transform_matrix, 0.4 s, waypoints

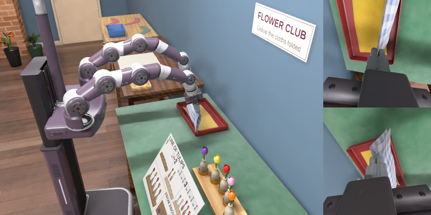R 654 13 208, 27 9 -96, -96 -1 -27, 2. L 645 242 207, 21 2 -98, -98 -2 -21, 3. Base. Camera 389 -1313 1074, 4 85 -53, 100 -7 -3
right matrix: 0.034 -0.963 0.268 0.654 -0.996 -0.010 0.090 0.013 -0.084 -0.270 -0.959 0.208; gripper: 0.002
left matrix: 0.028 -0.978 0.207 0.645 -0.999 -0.024 0.022 0.242 -0.016 -0.207 -0.978 0.207; gripper: 0.003
base: 0.000 0.000 0.000

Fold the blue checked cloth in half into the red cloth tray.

right matrix: 0.031 -0.964 0.265 0.656 -0.996 -0.008 0.086 0.012 -0.081 -0.267 -0.960 0.207; gripper: 0.000
left matrix: 0.029 -0.979 0.204 0.647 -0.999 -0.025 0.026 0.243 -0.020 -0.204 -0.979 0.205; gripper: 0.006
base: 0.093 -0.008 0.087
